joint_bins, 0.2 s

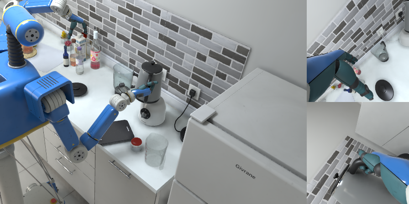R joints 5 14 17 127 8 -34 108, 594 -346 366, 85 45 27, 48 -87 -6, 0, tips 54 100 78, 22 49 79, 5 50 71. L joints 93 71 -50 118 84 -97 67, 505 144 453, 0 0 -100, -100 0 0, 96, tips 15 12 123, 21 -106 124, 4 -106 125. Torso joints 739. Base. Camera -523 -1219 1292, 64 47 -60, 66 -74 12

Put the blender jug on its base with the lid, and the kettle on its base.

148 128 143 114 117 120 126 0 128 128 128 128 128 128 128 128 128 128 128 128 128 128 128 128 255 128 128 128 128 128 128 128 128 128 129 128 128 128
